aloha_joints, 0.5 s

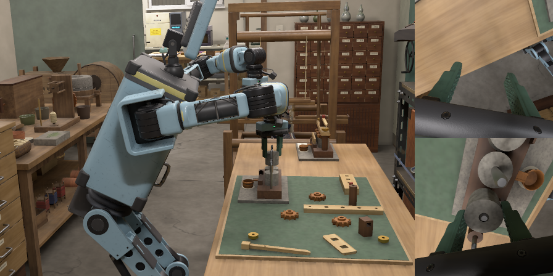R joints 127 5 -100 88 -79 82 -31, 465 48 138, 0 0 -100, -92 -40 0, 49. L joints 147 67 -100 114 107 -101 1, 428 347 262, 0 0 -100, -72 -69 0, 62. Torso joints 400. Base. Camera 254 -1863 671, -1 97 -24, 100 1 -3
[2.562, 1.175, -1.751, 1.992, 1.868, -1.760, 0.019, 0.56, 2.222, 0.082, -1.739, 1.543, -1.385, 1.426, -0.545, 0.44, 0.400, 0.000, 0.000, 0.000]

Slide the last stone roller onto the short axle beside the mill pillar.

[2.561, 1.175, -1.751, 1.991, 1.868, -1.759, 0.018, 0.56, 2.152, 0.074, -1.789, 1.540, -1.452, 1.367, -0.536, 0.35, 0.400, 0.000, 0.000, 0.000]
